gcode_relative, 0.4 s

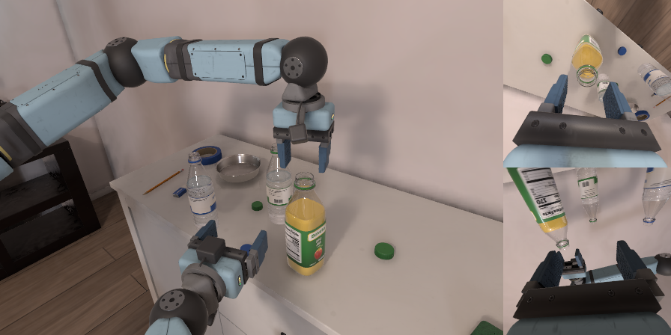R 525 300 161, 42 91 0, -91 42 0, 88. L 659 383 257, 0 0 -100, -91 41 0, 60. Camera 574 -153 538, -2 88 -47, 100 -3 -9

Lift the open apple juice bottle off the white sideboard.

T1 G91 G1 X-0.1 Y0.2 Z0.0
T2 G91 G1 X-0.3 Y2.9 Z-22.8 A0.0 B0.0 C0.0 S55.8
